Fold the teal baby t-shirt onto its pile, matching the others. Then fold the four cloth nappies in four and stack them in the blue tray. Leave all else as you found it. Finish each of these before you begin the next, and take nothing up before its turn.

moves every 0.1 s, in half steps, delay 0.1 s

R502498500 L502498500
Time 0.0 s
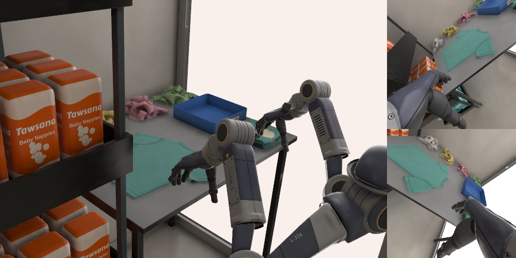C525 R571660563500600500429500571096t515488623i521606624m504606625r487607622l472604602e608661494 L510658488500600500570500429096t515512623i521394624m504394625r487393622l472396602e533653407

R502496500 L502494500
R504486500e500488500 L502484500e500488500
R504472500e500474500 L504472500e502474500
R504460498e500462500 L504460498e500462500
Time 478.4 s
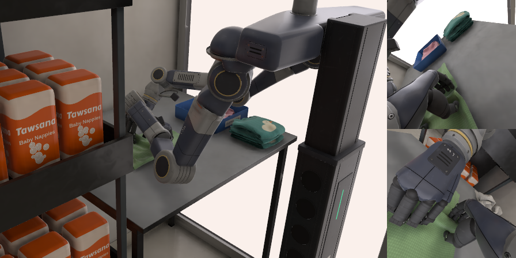C525 R460685608498600498432497427038t515523624i521576626m504576625r488576622l473578610e547632602 L481685590502600503434504425035t515475623i521425626m504424626r487424622l472422609e495654506

Rt500491501 Lt501514501i500499500
Rt500498500i500498500m500498500r500498500l500498500 Lt501507501i500503500m500502500r500502500l500502500
Rt500508499i500496500m500498500r500495500l500495500 L500510498t501496500m500502500r500505500l500505500
Rt501518497i500492499m500496499 Lt502487498i499505499m500503499
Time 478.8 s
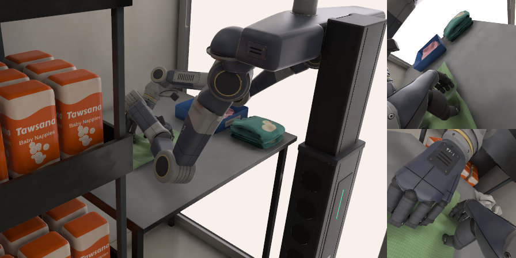C525 R460685608498600498432497427046t515517624i521577625m504578625r488577621l473578610e547632602 L481685590502600503434503425044t514481624i521423625m504423625r487423622l472421609e495654506

Rt502525495i499489498m500495499 Lt502481497i499508499m500504499
Rt502521495i499490498m500494499r500497500l500498500 Lt502481496i499508499m500504499r500502500l500502500
Rt501512497i500493499m500494500r500496500l500496500 Lt502487497i500507499m500504499r500503500l500502500
Rt500501501i500497500r500494500l500495500 Lt500496499m500504500r500504500l500504500
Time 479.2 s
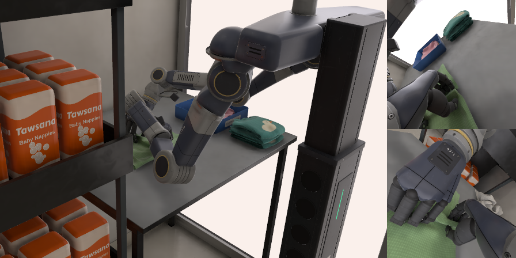C525 R460686608498600498432497427015t517539620i520566624m504572624r488572621l473574610e547632602 L481686590502600503434504425021t516465622i520430625m504428624r487428622l472426609e495654506

Rt499495503i500500501r500495500l500495500 Lt500503501i500502500r500504500l500504500
Rt499493503i500501501m500499501r500495500l500495500 Lt499506503i500500501m500501501r500504500l500504500
Rt499494502r500498500l500498500 Lr500502500l500502500
Rt499492502i500504501m500501501r500502500l500501500 Lt499508502i500499501r500499500l500499500
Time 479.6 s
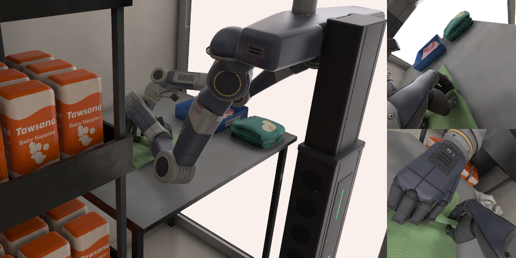C525 R460686608498600498432497427013t516538622i520563624m504568624r488565621l472568610e547632602 L481686590503600504434504425016t516463621i520433624m504431624r487433622l472431609e495654506

Rt499488502i500506501m500502501r500505500l500505500 Lt499511502i501498501m500499501r500497500l501497500
Rt499488502r500506500l500505500 Lt499512502i501497501r500496500l501496500
Rt500488502i501505501m500502501 Lt500512502
Rt500490502m500502501 Lt500512502i500497500l500499500
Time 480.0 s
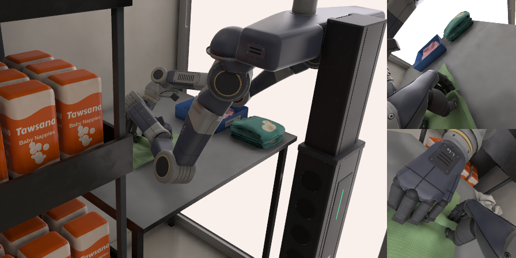C525 R460685608497600498432497427023t515530623i521568625m504569625r488569621l472571610e547632602 L481685590502600504434504425022t515468623i521432625m504431625r487431622l473429609e495654506

Rt500500501i500499500m499500500r500494500l500495500 Lt500507502i500501500m500502500r500502500l500502500
Rt501507499i500495499m500498499 Lt500500501i500502500m500501500r500507500l500507500
Rt501513497i499492498m500496499 Lt501493499i500506499m500503499
Rt501513497l500498500 Lt502486497i500509498m500504499
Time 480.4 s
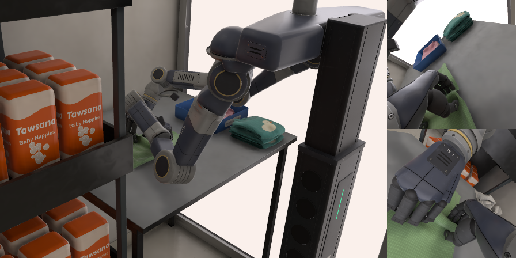C525 R460685608498600498432497427026t515528624i521568625m504569625r488566622l472568610e547632602 L481685590502600503434504425025t515471623i521432625m504431625r487432622l473430610e495654506

Rt501515496i500493498m500496499r500499500l500498500 Lt502484495i499509497m500505498
Rt501512496i500493498m500496499r500498500 Lt501487496i499507498r500502500l500502500
Rt501508497i500494499m500496500r500497500l500498500 Lt501493498m500503500r500502500
Rt500502499i500497500m500498500l500498500 Lt500498500i500503500
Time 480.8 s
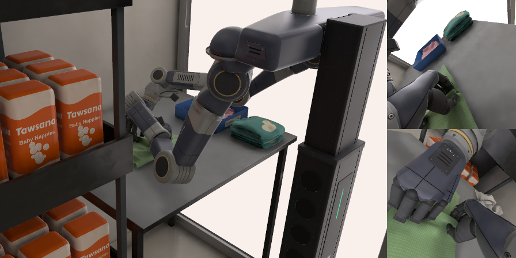C525 R460686608498600498432497427005t516543620i521561623m504565624r488564621l472565610e547632602 L481686590502600503434504425006t516458620i520439623m504436623r487437622l473435610e495654506

Rm500498501r500498500l500497500 Lt501497500i500504500r500502500l500502500
Rt500504499i500496499m500498500r500498500 Lt501494498i500506499m501503500r500502500
Rt501507498i500495499m500497500 Lt501493498r500503500l500503500
Rt501510496i500493498m500496499r500498500l500499500 Lt501493497i500507498m500504499
Rt501511496l500499500 Lr500502500
Rt501511496i499492498m500496499l500498500 Lt501492497l500501500
